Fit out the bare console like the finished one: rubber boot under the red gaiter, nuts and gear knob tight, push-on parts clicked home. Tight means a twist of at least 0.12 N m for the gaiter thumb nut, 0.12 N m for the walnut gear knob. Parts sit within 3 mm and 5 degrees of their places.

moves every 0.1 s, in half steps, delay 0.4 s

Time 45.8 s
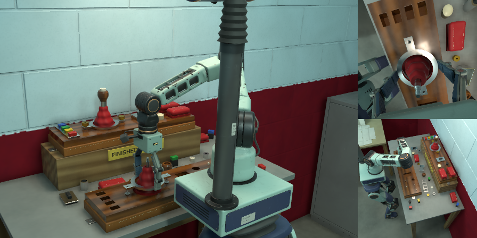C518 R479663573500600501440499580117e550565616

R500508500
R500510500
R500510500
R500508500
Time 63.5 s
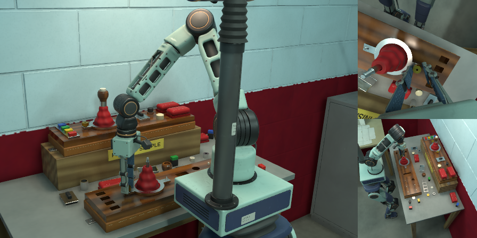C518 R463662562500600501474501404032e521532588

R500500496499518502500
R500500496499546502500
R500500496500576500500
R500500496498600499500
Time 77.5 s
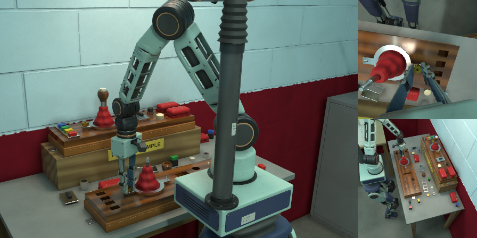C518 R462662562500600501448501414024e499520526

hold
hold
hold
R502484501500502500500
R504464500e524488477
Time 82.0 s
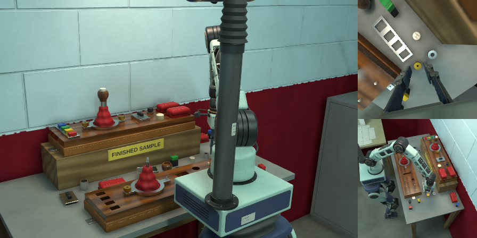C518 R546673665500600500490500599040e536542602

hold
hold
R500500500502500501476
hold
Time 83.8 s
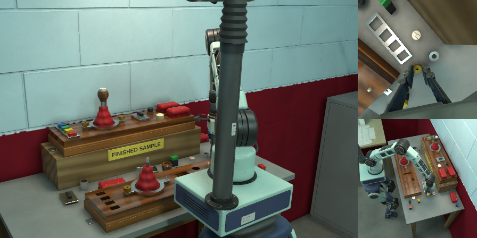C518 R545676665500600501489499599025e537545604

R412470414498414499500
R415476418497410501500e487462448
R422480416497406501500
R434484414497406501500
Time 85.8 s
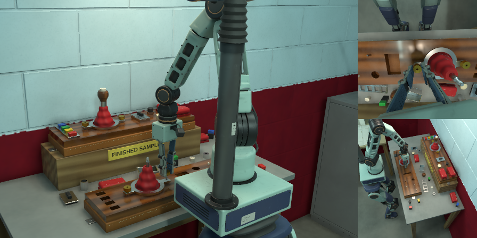C518 R495657585500600500434500425025e536513562

R502504501
R502508501
R500512500
R500518500
R500520500
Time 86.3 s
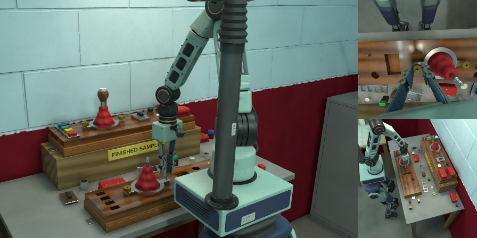C518 R495657585500600500434500425025e536513562

R500512500
hold
hold
R500502500500530500504
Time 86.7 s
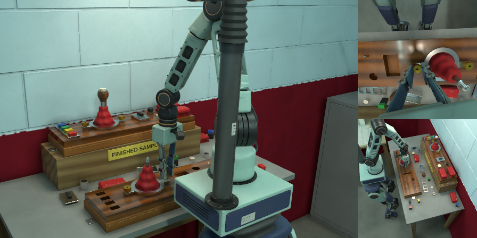C518 R495660585500600500434500425025e535514565

R500500500500564500500
R500500500500590500500
R500500500502606501500
R500500500500614500500
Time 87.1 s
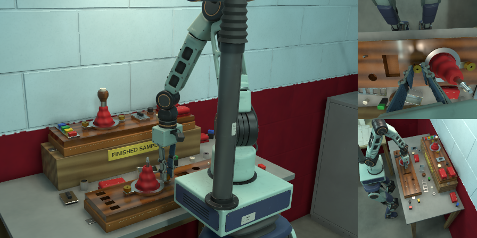C518 R495661585500600500432500427025e534515566

R500500500500614500500
R502502501501612498500
R502502501501614498500
R502502501500614500500
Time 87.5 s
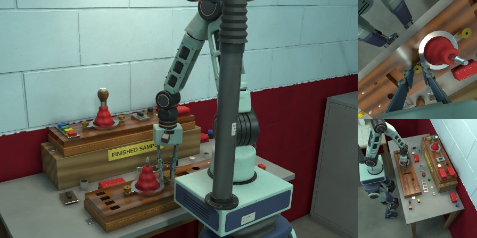C518 R495661585500600501401500489025e531514563

R503502499500614500500
R503502499501612498500
R503502499501612498500
R503502499500612500500
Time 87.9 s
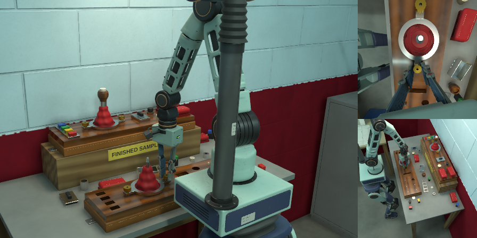C518 R495661585500600501427499569025e527514559

R503502499500614500500
R503502499501614498500
R503502499501614498500
R503502497500614500500
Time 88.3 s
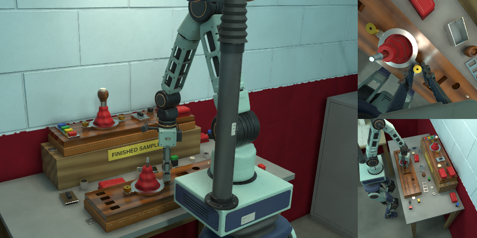C518 R495661586500600501504499600025e524513556

R503502497500614500500
R503502497501612498500
R503502497501614498500
R503502497500612500500
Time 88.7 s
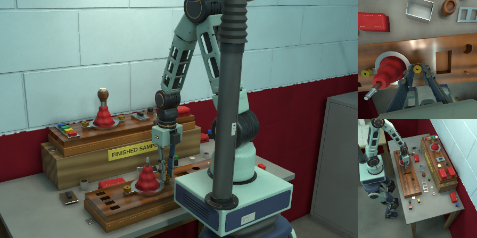C518 R495661586500600501579500562025e520514553

R503502499500614500500
R503502499500614500500
R503502499500612500500
R503502499500614500500
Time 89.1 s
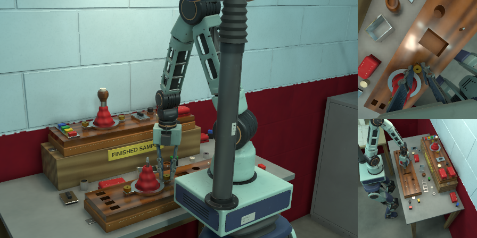C518 R495661586500600501598500481025e517514549

R503502499500614500500e469510474
R503502499501612498500
R503502499501612498500
R503502499501614498500
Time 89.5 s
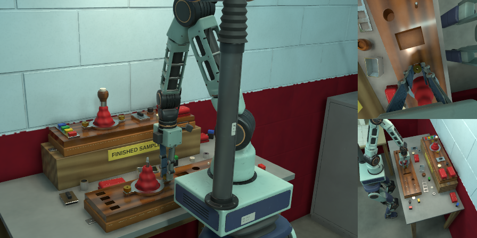C518 R495661586500600501549501413025e513515546

R502502501501610498500
R502502501501584498500
R502502501501556498500
R502502501501528498500
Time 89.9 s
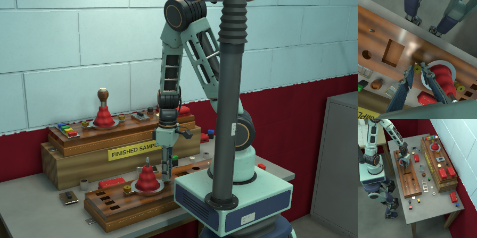C518 R495661585500600500467500406025e507517540

hold
hold
R502502501501500498510
R502502501501500498509
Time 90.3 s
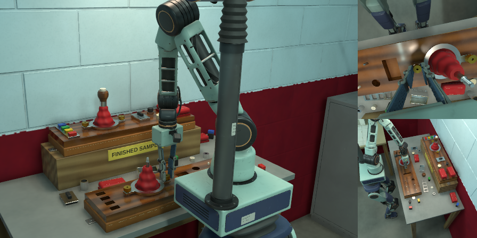C518 R495661585500600500421500438025e501519536

hold
hold
R500500500500494500500
R500500500500468500500
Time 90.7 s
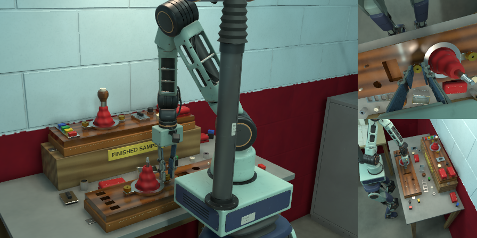C518 R495661585500600500420500440030e501519535

R500500500500438500500
R500500500500412500500
R500500500500394500500
R500500500498386499500
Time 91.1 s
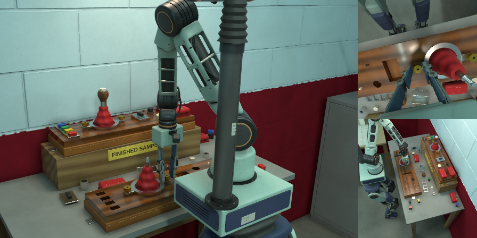C518 R495661585500600501423501436034e501519535

R500500500498386499500
R500500500497388501500
R500500500499386502500
R500500500500388500500
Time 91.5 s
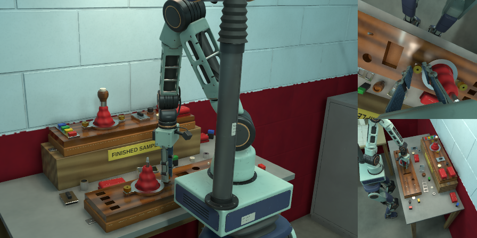C518 R495661585500600501482501402034e506517540

R500500500500386500500
R500500500498386499500
R500500500498388499500
R500500500498388499500
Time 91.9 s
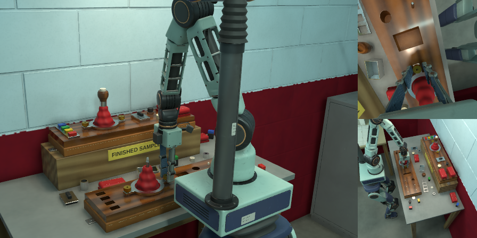C518 R495661585500600501563501422034e512515545

R500500500500386500500
R500500500499388502500
R501500498498388499500
R500500500498388499500
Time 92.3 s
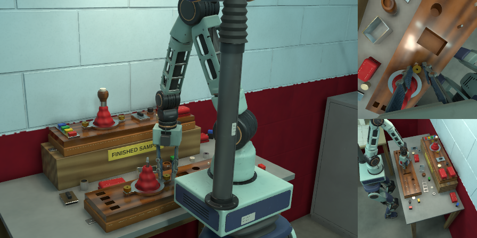C518 R495661585500600501600500497034e516514549

R498500499500386500500
R500500500500388500500
R500498500500386500500
R500500500498386499500
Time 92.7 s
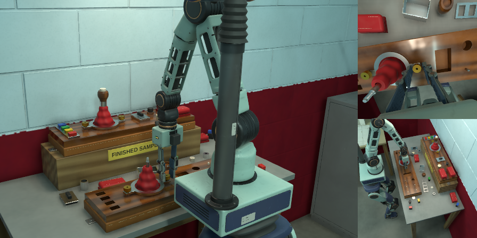C518 R495661585500600501567499574034e520514553

R500500500498388499500
R500500500499388502500
R500500500499386502500
R500500500500386500500e511502510
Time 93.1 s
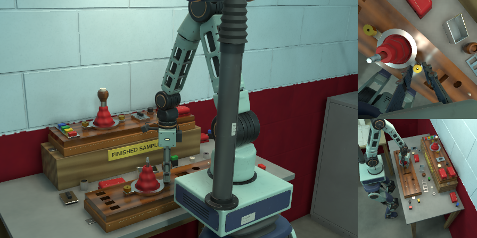C518 R495661585500600501487499599034e524514556

R498500499500386500500
R500500500500388500500
R502500501500388500500
R500500500500388500500
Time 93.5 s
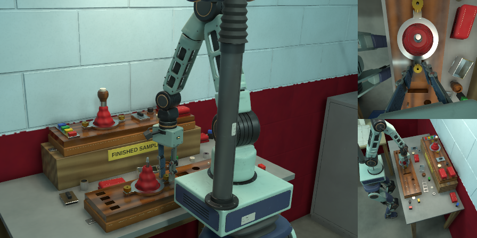C518 R496661585500600501416499555034e527514560

R498500499500392500500
R500500500500414500500
R500500500500444500487
R500500500500472500500
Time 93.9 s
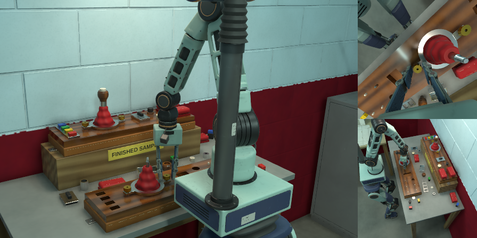C518 R495661585500600501404500473034e531514563

hold
hold
R500500500498502499493
hold
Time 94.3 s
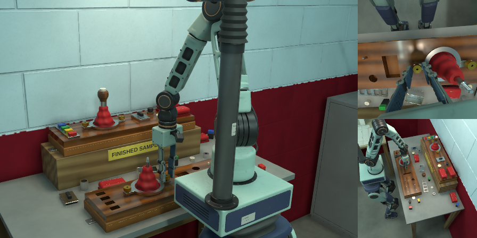C518 R495661585500600501433501426028e534515566

R500500500500506500500
R500500500500530500500
R500500500500562500500
R500500500500588500500
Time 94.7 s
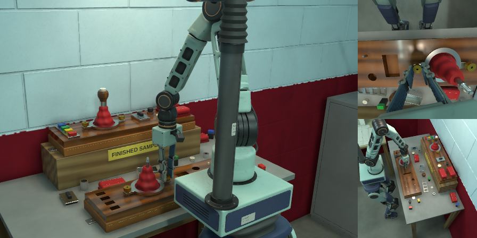C518 R495661585501600501434501425024e534515566

R500500500500604500500
R501500498502612501500
R501500498502614501500
R501500498500612500500
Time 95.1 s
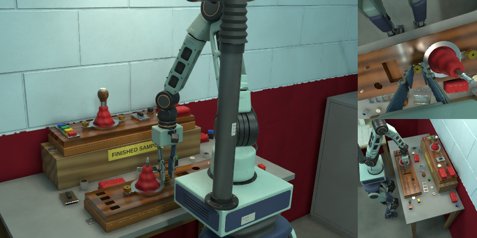C518 R495661585500600500413501450024e533515565

R503502499500612500500
R503502499500614500500
R503502499500614500500
R503502499498616499500
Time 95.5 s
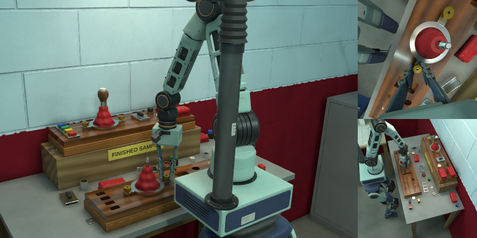C518 R495661585500600501405500531024e529514561

R503502499499614497500
R503502499501612498500
R503502499500614500500
R503502499500614500500
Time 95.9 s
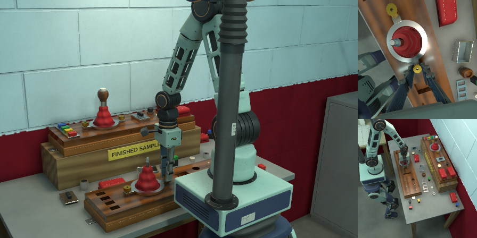C518 R495661585499600501462499593024e526514558

R503502499501614498500
R503502499501614498500
R503502499500612500500e477502481
R503502499500614500500
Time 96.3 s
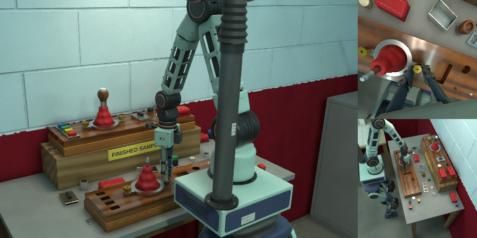C518 R495661586499600501545499589024e522514555

R503502499500614500500
R503502499500612500500
R503502499501612498500
R503502499501614498500
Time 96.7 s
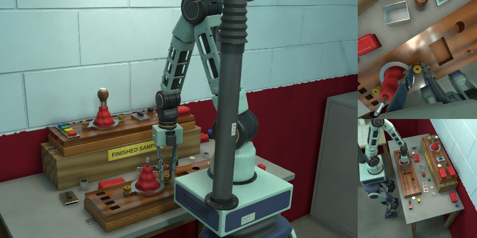C518 R495661586500600501597500523024e518514551

R503502499500614500500
R503502499500614500500
R503502499501612498500
R503502499501612498500
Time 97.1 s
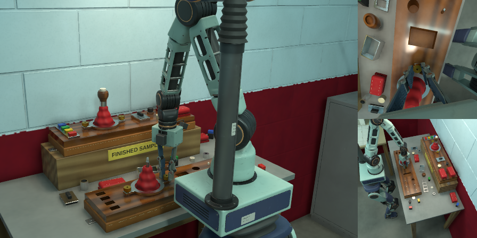C518 R495661585500600501581501442024e514515547

R503502499501614498500
R503502499501612498500
R503502499501608498500
R503502499501584498500
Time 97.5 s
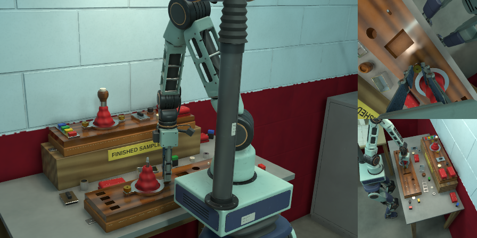C518 R495661585500600501508501400024e509516543

R502502501501556498500
R502502501501528498500
hold
hold
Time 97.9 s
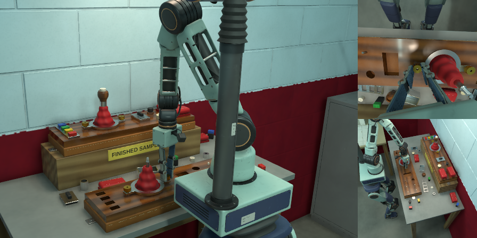C518 R495661585500600500433500426024e504518538

R502502501501500498510
R502502501501500498509
hold
R500500500
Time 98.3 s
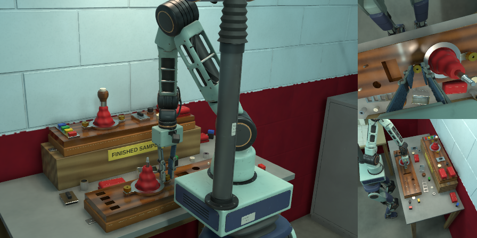C518 R495661585500600500420500440024e501519536

R500500500500494500500
R500500500500468500500
R500500500500438500500
R500500500500412500500
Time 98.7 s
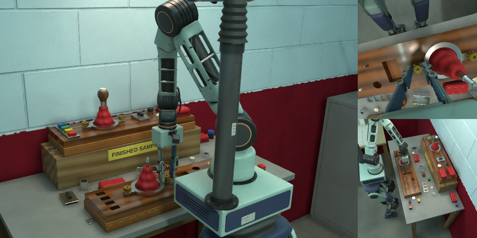C518 R495662585500600501420501440033e501519536

R500500500498394499500
R500500500498386499500
R500500500497386501500
R500500500499386502500
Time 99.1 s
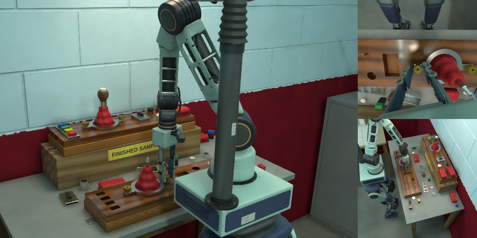C518 R495662585500600501444501417033e503518537

R500498500500386500500
R501500498500386500500
R500500500498388499500
R500500500498388499500
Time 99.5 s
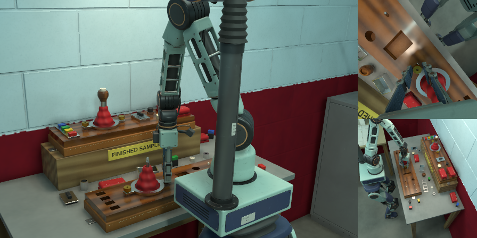C518 R495662586500600501525500403033e509516543

R498500499498388499500
R500500500498388499500
R500500500499388502500
R500500500499388502500
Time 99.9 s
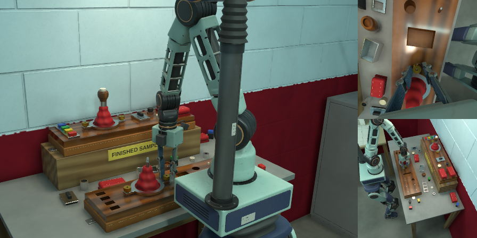C518 R495662585500600501590500456033e514515548

R500500500500388500500
R500500500498388499500
R500500500498386499500
R500500500500386500500e511500510
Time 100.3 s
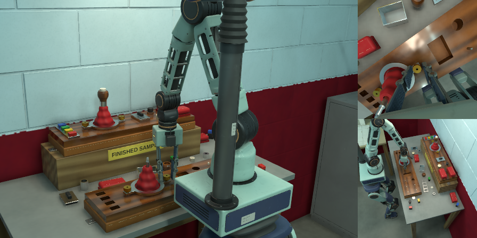C518 R495662585500600501592500539033e518514552

R500500500500388500500
R501500498500388500500
R500500500498386499500
R500498500498388499500
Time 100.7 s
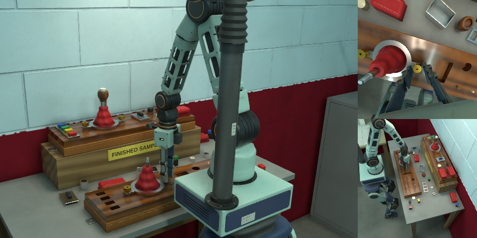C518 R495662586500600501530499595033e522514555

R498500499499386502500
R500500500499386502500
R500500500500386500500
R500500500500386500500
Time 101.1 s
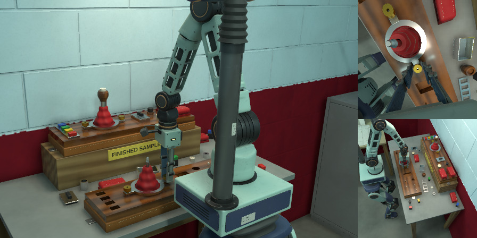C518 R495662585501600501447500585033e525514558

R500500500500388500500
R500500500500386500500e516502514
R500500500500390500500
R500500500500416500500
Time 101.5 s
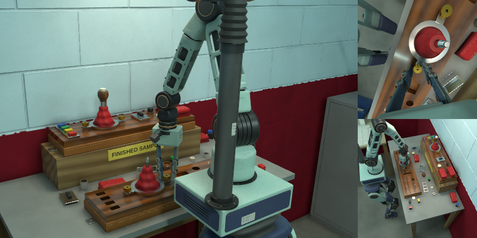C518 R495662585500600501401500515033e529514562

R500500500500446500487
R500500500500472500500
hold
hold
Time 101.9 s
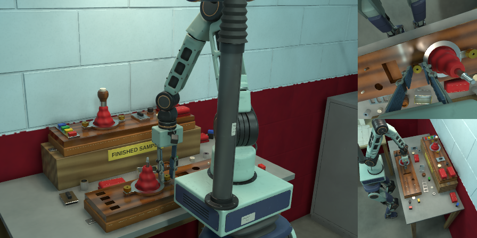C518 R495662585500600501421501438033e532515565

hold
R500500500500500500493
R500500500500504500504
R500500500500530500500
